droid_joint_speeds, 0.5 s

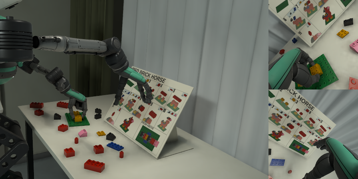R joints 24 101 -17 122 -103 52 -143, 474 -365 220, 0 0 -100, 100 0 0, 96, tips 15 -12 123, 21 106 124, 4 106 125, -13 107 122, -28 104 102. L joints 56 36 -82 123 16 -83 75, 404 9 33, 0 -1 -100, -99 17 -1, 15, tips 15 -25 124, 15 -66 125, 7 -45 63, -10 -43 56, -22 -42 51. Torso joints 219. Camera -11 -1219 537, 48 83 -27, 87 -49 6

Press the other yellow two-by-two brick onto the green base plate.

[-0.01, -0.02, 0.02, -0.01, -0.01, 0.02, -0.01, 0.00, 0.000, 0.000, 0.000, 0.000, 0.000, 0.000, 0.000, 0.000, 0.000, 0.000, 0.000, 0.000, 0.000, 0.000, 0.000, -0.03, -0.01, -0.02, -0.06, -0.04, 0.05, 0.00, 1.00, 0.002, -0.017, -0.006, 0.003, 0.017, -0.008, 0.000, 0.000, 0.000, 0.000, 0.000, 0.000, 0.000, 0.000, 0.000, 0.000]
